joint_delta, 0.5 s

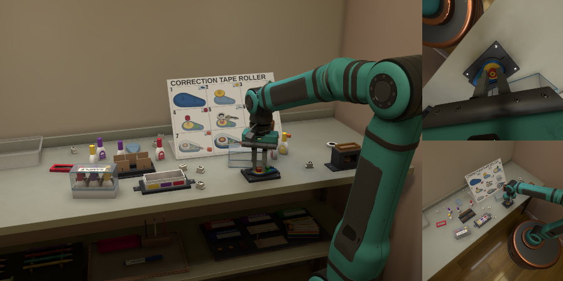R joints 10 -15 127 0 67 40, 473 -72 34, 0 0 -100, 76 64 0, 18. Camera -515 823 661, 76 -54 -37, -58 -81 -1

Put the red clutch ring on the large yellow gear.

R499499502496496503515
